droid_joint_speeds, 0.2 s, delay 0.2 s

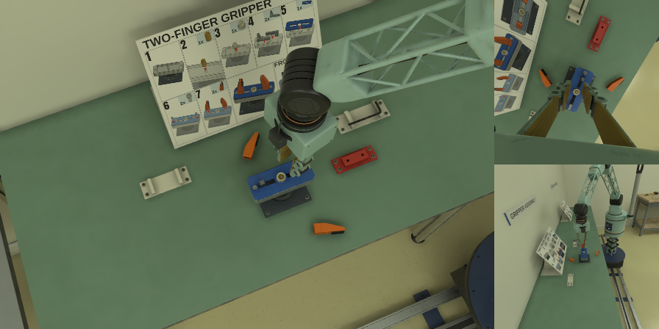R joints -21 45 88 0 46 -47, 842 307 139, 1 0 -100, -93 37 -1, 32. Torso joints 164. Base. Camera 680 740 1244, 20 -31 -93, -85 -52 -1

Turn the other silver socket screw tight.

[0.06, -0.01, 0.19, -0.01, -0.16, -0.72, 0.82, 0.000, 0.000, 0.000, 0.00]
